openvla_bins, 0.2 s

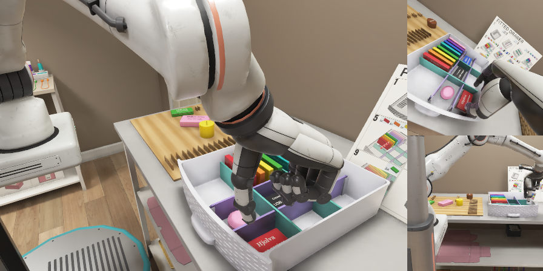R 107 109 413, 1 88 47, 89 -23 40, 36, tips 21 27 177, 21 106 178, 9 61 106, -14 58 93, -31 56 84. Base. Camera 406, -5 -89 -45

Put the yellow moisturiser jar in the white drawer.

128 127 127 128 128 128 67 128 128 128 128 128 128 128 128 128 128 128 128 128 128 128 128 128 128
